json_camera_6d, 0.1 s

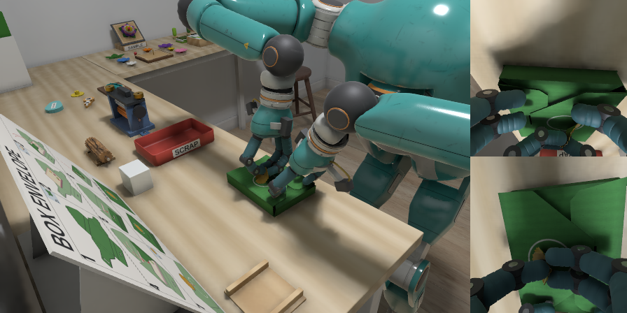R 59 35 692, -11 90 43, 82 -16 54, 0, tips 0 -8 129, 12 5 130, -12 5 130. L 109 55 666, -22 53 82, -81 38 -45, 40, tips 0 29 130, 12 -28 130, -12 -28 131. Base. Camera 436, -7 -85 -53
{"right": {"position": [0.059, 0.035, 0.692], "rotation": [-0.559, -0.410, 0.721, 0.823, -0.163, 0.545], "gripper": 0.000, "thumb": [0.000, -0.008, 0.129], "index": [0.012, 0.005, 0.130], "middle": [-0.012, 0.005, 0.130]}, "left": {"position": [0.109, 0.055, 0.666], "rotation": [0.549, 0.762, -0.344, -0.807, 0.377, -0.454], "gripper": 0.040, "thumb": [0.000, 0.029, 0.130], "index": [0.012, -0.028, 0.130], "middle": [-0.012, -0.028, 0.131]}, "base": [0.000, 0.000, 0.000]}

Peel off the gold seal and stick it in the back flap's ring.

{"right": {"position": [0.061, 0.039, 0.695], "rotation": [-0.559, -0.409, 0.721, 0.828, -0.238, 0.507], "gripper": 0.000, "thumb": [0.000, -0.007, 0.128], "index": [0.012, 0.005, 0.129], "middle": [-0.012, 0.003, 0.128]}, "left": {"position": [0.110, 0.057, 0.667], "rotation": [0.548, 0.762, -0.344, -0.808, 0.376, -0.454], "gripper": 0.040, "thumb": [0.000, 0.029, 0.130], "index": [0.012, -0.029, 0.132], "middle": [-0.012, -0.028, 0.131]}, "base": [0.000, 0.000, 0.000]}
